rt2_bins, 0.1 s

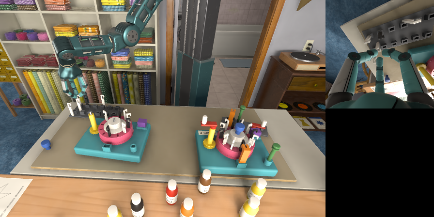R 577 19 122, 0 0 -100, -12 99 0, 13, tips 0 -15 153, 13 7 152, -13 7 152. Base. Camera 570 830 559, -39 -70 -59, -87 49 0

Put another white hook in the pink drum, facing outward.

0 128 128 123 128 129 128 233 128 128 128 128 128 128 128 128 128 128 128 128
